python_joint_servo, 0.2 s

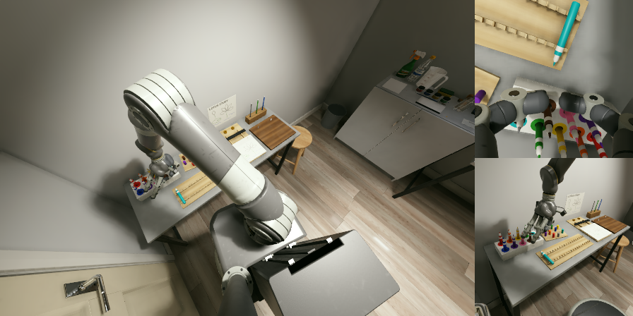R joints -34 43 -1 104 2 39 -109, 492 324 907, -7 9 -99, -53 84 11, 10, tips 0 -18 158, 30 125 157, 0 16 160, -30 122 159. Torso joints 848. Base. Camera 3 129 1702, 48 -21 -85, -40 -92 0
arm.servo_j([-0.595, 0.751, -0.010, 1.813, 0.032, 0.689, -1.897])
arm.gripper.move(0.010)
arm.move_thumb(0.000, -0.018, 0.158)
arm.move_index(0.030, 0.125, 0.157)
arm.move_middle(0.000, 0.016, 0.160)
arm.move_ring(-0.030, 0.122, 0.159)
torso.move(0.848)
base.move(0.000, 0.000, 0.000)

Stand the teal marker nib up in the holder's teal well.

arm.servo_j([-0.586, 0.833, -0.006, 1.747, 0.043, 0.814, -1.858])
arm.gripper.move(0.011)
arm.move_ring(-0.030, 0.125, 0.156)
